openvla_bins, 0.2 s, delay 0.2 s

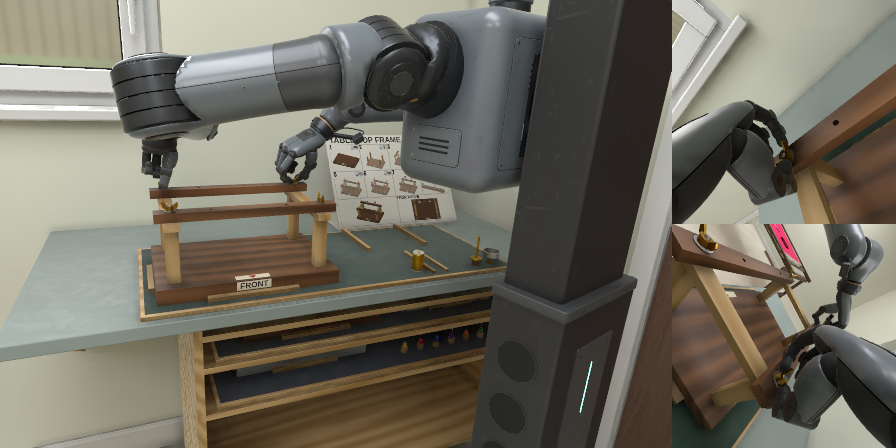R -111 -105 1161, -32 85 42, -73 6 -68, 8, tips 17 29 108, 25 63 109, 6 44 75, -13 40 67. L -386 -81 1045, -20 94 30, 43 35 -83, 7, tips 18 -29 108, 25 -63 109, 6 -43 75, -13 -41 67. Base. Camera 432, 4 -96 -29

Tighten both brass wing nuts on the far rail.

129 129 128 121 158 132 15 128 129 128 128 128 128 128 128 128 128 128 128 127 128 129 128 174 155 14 128 128 128 128 128 128 128 128 128 128 128 128 128 128 128
